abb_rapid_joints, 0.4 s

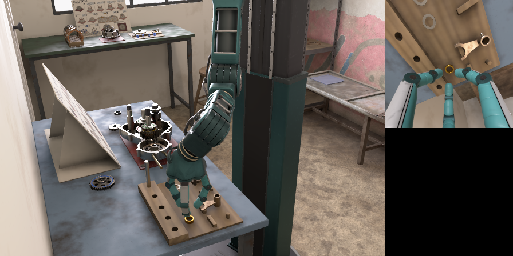R joints -36 16 78 -38 -109 -72, 407 161 857, 0 -1 -100, -19 98 -1, 29, tips 0 -23 152, 20 11 153, -20 12 153. Torso joints 789. Base. Camera 933 766 1451, -61 -67 -43, -73 68 -3
MoveAbsJ [-36.4,15.7,78.2,-38.2,-109.4,-72.5], vmax, fine, tool0;
g_MoveTo 29.4;
Set_thumb [0.0,-22.9,152.5];
Set_index [19.9,11.5,152.7];
Set_middle [-20.1,11.6,152.6];
Set_torso [789.1];
Set_base [0.0,0.0,0.0];

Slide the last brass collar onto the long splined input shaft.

MoveAbsJ [-36.5,15.7,77.0,-37.9,-108.3,-71.7], vmax, fine, tool0;
g_MoveTo 29.9;
Set_thumb [0.0,-23.7,152.8];
Set_index [20.2,11.5,152.9];
Set_middle [-20.0,11.5,152.7];
